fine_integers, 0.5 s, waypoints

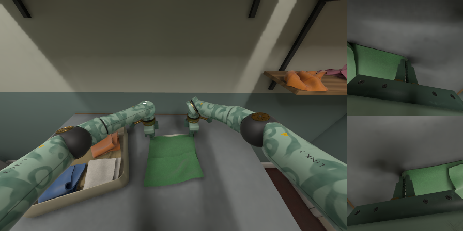R 614 -103 23, 1 0 -100, -100 -5 -1, 4. L 592 127 23, 0 -1 -100, 99 11 0, 4. Base. Head 0 40. Camera 155 0 558, 76 0 -64, 0 -100 0
61444,-10309,2316,-22693,21671,-171,415,59224,12673,2313,20925,23308,-73,416,0,0,0,11,6983

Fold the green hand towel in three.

57970,-10431,7181,-22907,21413,-241,6,55406,12446,7591,20737,23523,-119,31,0,0,0,9,6981
